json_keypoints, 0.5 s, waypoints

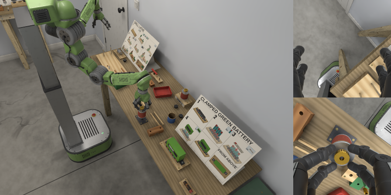R 341 -542 126, 0 0 -100, -58 82 0, 19, tips 19 -18 147, 18 18 146, -18 17 147, -18 -18 146. L 451 434 188, 17 11 -98, 72 -70 5, 126, tips 18 74 147, 18 -74 147, -18 -74 147, -18 74 147. Base. Camera -77 -1250 1113, 36 57 -74, 87 -49 4
{"right": {"points": [340.7, -542.6, 245.9, 352.1, -558.4, 125.8, 329.4, -526.2, 125.9], "thumb": [18.8, -17.7, 146.5], "index": [18.4, 17.6, 146.4], "middle": [-18.4, 17.3, 146.8], "ring": [-18.4, -17.8, 146.3]}, "left": {"points": [429.8, 420.5, 305.0, 502.8, 382.7, 191.0, 398.3, 484.6, 184.0], "thumb": [18.4, 74.0, 146.6], "index": [18.4, -74.1, 146.5], "middle": [-18.4, -74.1, 146.5], "ring": [-18.4, 74.1, 146.5]}, "base": [0.0, 0.0, 0.000]}

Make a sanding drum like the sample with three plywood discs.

{"right": {"points": [341.0, -541.9, 242.2, 352.0, -545.1, 122.2, 330.2, -538.7, 122.2], "thumb": [18.8, -7.9, 146.5], "index": [18.4, 10.2, 146.4], "middle": [-18.4, 6.6, 146.6], "ring": [-18.4, -10.3, 146.3]}, "left": {"points": [429.7, 420.6, 305.0, 502.9, 382.8, 191.2, 398.4, 484.6, 183.9]}, "base": [0.1, -0.1, 0.000]}
